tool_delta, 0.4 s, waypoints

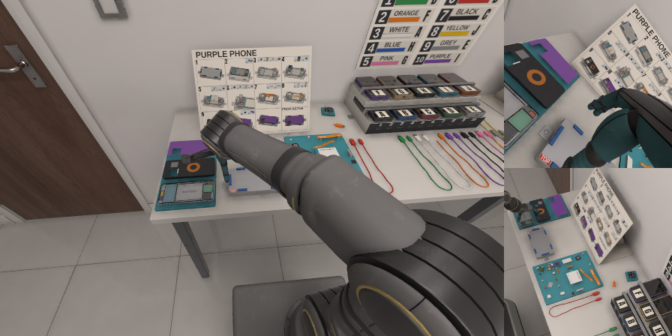R -68 432 403, 1 100 0, -9 0 100, 81, tips 13 -10 103, 18 89 104, 3 90 105. Base. Head -5 48. Camera 557, 0 74 67, 100 0 0

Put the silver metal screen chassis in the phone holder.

R626500588500501500500t500500500 B500500500 E499500
